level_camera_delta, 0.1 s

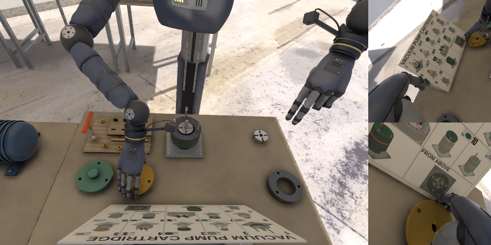R -107 624 308, 0 100 3, -12 3 -99, 96, tips 15 -2 125, 21 116 117, 4 117 118, -13 114 118, -28 108 99. L 323 341 376, 0 100 0, 62 0 78, 96, tips 15 12 123, 24 -105 124, 6 -106 126, -10 -40 66, -21 -39 60. Base. Camera 1490, 5 75 66, 100 -6 0

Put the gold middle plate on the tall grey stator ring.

R501486501500500500493t500540499i498479506m501487503r502491503l499502498 L500500501500500500500t500500500i500500500m500500500r500500500l500500500
